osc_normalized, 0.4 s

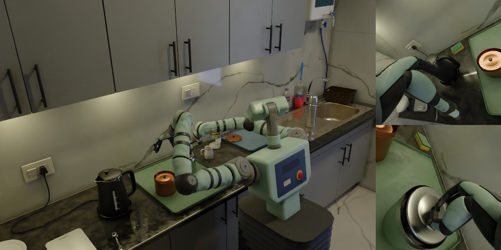R 615 122 112, 5 3 -100, 75 66 5, 4, tips 16 27 91, 15 48 92, 5 38 52. L 347 430 349, 0 0 -100, -87 -50 0, 81, tips 13 10 103, 18 -89 104, 3 -90 105. Base. Camera -807 1177 1060, 73 -56 -39, -62 -78 -5

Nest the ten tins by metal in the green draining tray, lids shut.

[0.000, 0.005, -0.119, 0.000, 0.000, 0.000, 1.00, 0.000, 0.000, 0.000, 0.000, 0.000, 0.000, 0.000, 0.000, 0.000, 0.000, 0.000, 0.000, 0.000, 0.000, 0.000, -1.00, 0.000, 0.000, 0.000, 0.000, 0.000, 0.000, 0.000, 0.000, 0.000, 0.000, 0.000, 0.000]
